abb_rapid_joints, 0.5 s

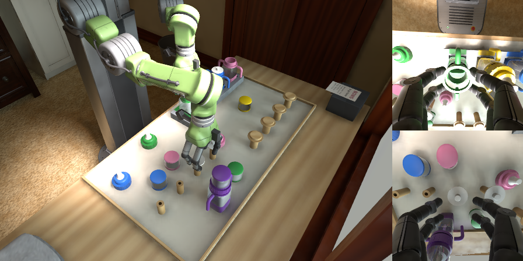R joints 2 11 40 51 134 128 42, 572 -213 113, 0 0 -100, -1 100 0, 57, tips 18 -36 147, 18 37 147, -18 37 146, -18 -37 146. L joints -39 -24 59 78 119 149 70, 357 -22 142, 0 1 -100, -3 100 1, 43, tips 19 29 146, 18 -30 147, -18 -30 146, -18 29 146. Torso joints 734. Base. Camera 883 -626 760, -43 54 -72, 78 62 0
T_ROB_R: MoveAbsJ [1.8,11.0,39.9,51.4,134.2,128.0,41.9], vmax, fine, tool0;
T_ROB_R: g_MoveTo 56.9;
T_ROB_R: Set_thumb [18.1,-36.2,146.7];
T_ROB_R: Set_index [18.4,36.6,146.6];
T_ROB_R: Set_middle [-18.4,36.8,146.3];
T_ROB_R: Set_ring [-18.4,-36.9,146.5];
T_ROB_L: MoveAbsJ [-38.9,-24.2,59.0,78.1,118.7,148.7,69.7], vmax, fine, tool0;
T_ROB_L: g_MoveTo 42.8;
T_ROB_L: Set_thumb [18.7,29.1,146.1];
T_ROB_L: Set_index [18.4,-29.7,146.6];
T_ROB_L: Set_middle [-18.4,-29.5,146.3];
T_ROB_L: Set_ring [-18.4,28.9,146.3];
Set_torso [733.7];
Set_base [0.0,0.0,0.0];

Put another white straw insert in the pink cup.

T_ROB_R: MoveAbsJ [1.8,10.9,39.9,51.4,134.2,128.1,41.9], vmax, fine, tool0;
T_ROB_R: g_MoveTo 57.2;
T_ROB_R: Set_thumb [18.1,-36.7,147.2];
T_ROB_R: Set_index [18.4,36.9,146.8];
T_ROB_R: Set_middle [-18.4,37.0,146.7];
T_ROB_R: Set_ring [-18.4,-37.1,146.6];
T_ROB_L: MoveAbsJ [-38.8,-23.7,57.5,78.7,119.8,147.6,70.7], vmax, fine, tool0;
T_ROB_L: g_MoveTo 27.9;
T_ROB_L: Set_thumb [17.7,17.1,143.1];
T_ROB_L: Set_index [19.4,-9.7,140.6];
T_ROB_L: Set_middle [-17.4,-10.5,141.3];
T_ROB_L: Set_ring [-17.4,9.9,141.3];
